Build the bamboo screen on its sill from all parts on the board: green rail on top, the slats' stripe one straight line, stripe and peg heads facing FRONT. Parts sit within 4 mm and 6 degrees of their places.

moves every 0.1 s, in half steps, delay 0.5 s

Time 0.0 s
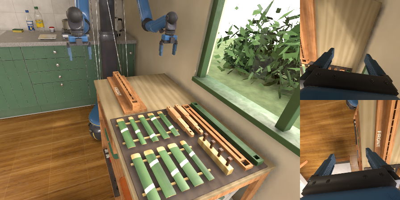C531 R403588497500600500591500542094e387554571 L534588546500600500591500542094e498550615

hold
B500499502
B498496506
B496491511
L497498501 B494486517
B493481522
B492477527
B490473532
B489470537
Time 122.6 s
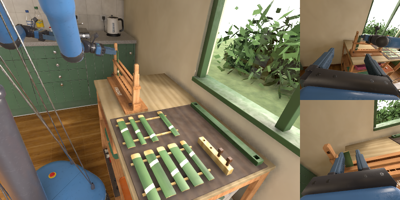C531 R445587545590522537537508407036e412563448 L340576571599514510510500400094e312566492

R566474427512508521500
R568476428511510518500
R570480429512510517500
R570482429510510516500
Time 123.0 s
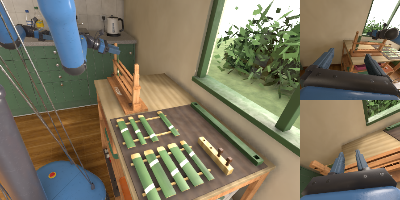C531 R455582530587535536529523407036e418572433 L340576571599514509510500400094e312566492

R569484426509512515500
R568488423509512515500
R567490421507514514500
R566492418505514513500
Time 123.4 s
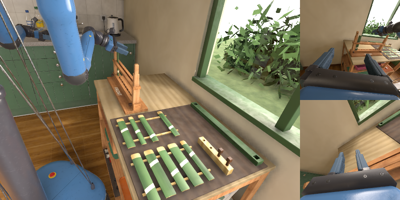C531 R470576513582545535519536409036e424577419 L340576571599514510510500400094e312566492

R564496417505514513500
R561500415505516513500
R557504414503518512500
R556506411501518512500
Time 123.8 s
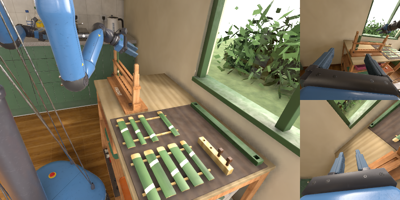C531 R485573497579553532507544411036e427579409 L340576571599514510510500400094e312566492

R552510410501518512500
R547514407500518513500
R543516405500518513500
R541520405498518514500
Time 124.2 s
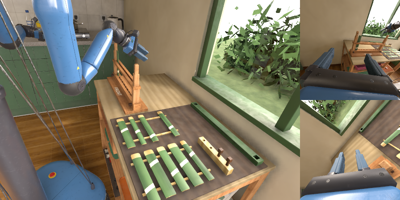C531 R499573478576560525492548412036e427579401 L340576571599514510510500400094e312566492

R537524405498518514500
R533526403500518515500
R527528402499520517500
R522532403497518516513
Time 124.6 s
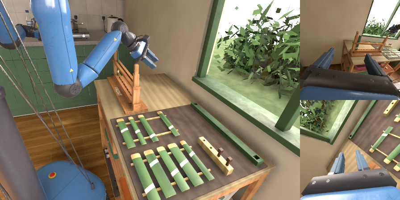C531 R511575457572567516475547415036e425579397 L340576571599514510510500400094e312566492

R521536402499518517500
R518538403501518518500
R515540404501518518500
R510544406501516518500
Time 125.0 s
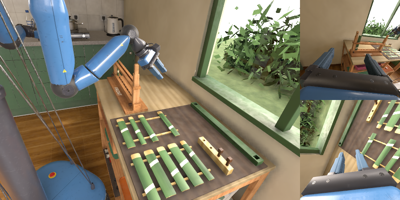C531 R518581436565576507459543420036e422579396 L340576571599514510510500400094e312566492

R507544407501516518500
R506546406502516519500
R505548408502516519500
R502550409503516517500
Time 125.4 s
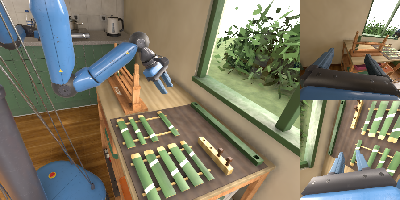C531 R523589414555584499443536426044e423579398 L340576571599514510510500400094e312566492

R499550410505514518500
R497550411505514518500
R499552411505514518500
R496554412505514518500
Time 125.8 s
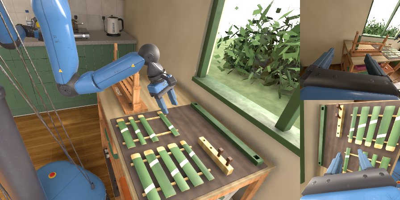C531 R524600393542591495430528435049e426579399 L340576571599514510510500400094e312566492

R496554412505514518500
R497554415506514516500
R497556415505514518500
R497556415505512518500
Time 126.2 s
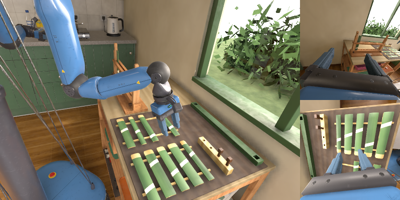C531 R524611373528596495420521444049e433579397 L340576571599514510510500400094e312566492

R496550421503510517500
R496544432502510514500
R498530451499506511500
R500516471499504506500
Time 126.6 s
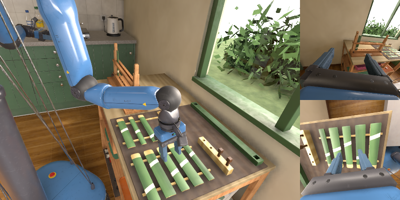C531 R523624354515599498412512454049e442577391 L340576571599514510510500400094e312566492

R499508488
hold
hold
R500498500
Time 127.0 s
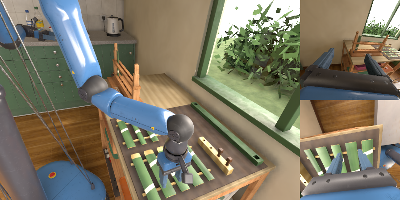C531 R523635337502600501408503461049e453573381 L340576571599514510510500400094e312566492

R501502498
R501512498
R502524501499500502500
R502534501
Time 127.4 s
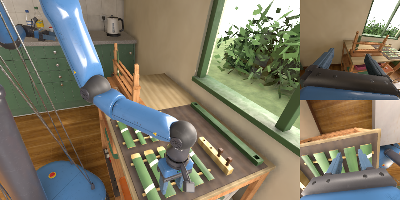C531 R523637335501600500407501462049e456572378 L340576571598514510510500400094e312566492

R502538501
R500530500
R500518500
hold
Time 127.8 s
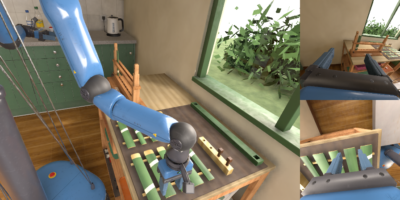C531 R523638334500600500407501462049e456572378 L340576571598514510510500400094e312566492

hold
R500500500500500500460
R500500500500500500460
R500500500500500500460
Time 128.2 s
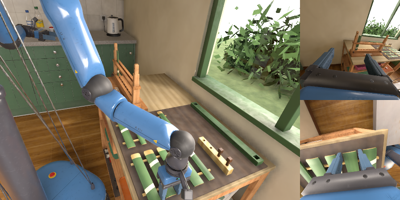C531 R523646335500600500407500462049e458571378 L340576571598514510510500400094e312566492

R500500500
hold
R500498500500500500490
R500498500500500500490
R500500500500500500490
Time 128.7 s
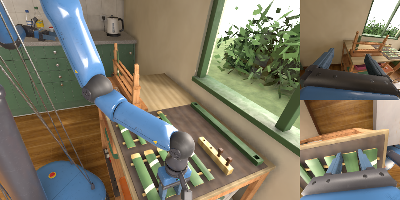C531 R523646335500600500407500462049e458571378 L340576571598514510510500400094e312566492

hold
hold
hold
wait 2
R500492500
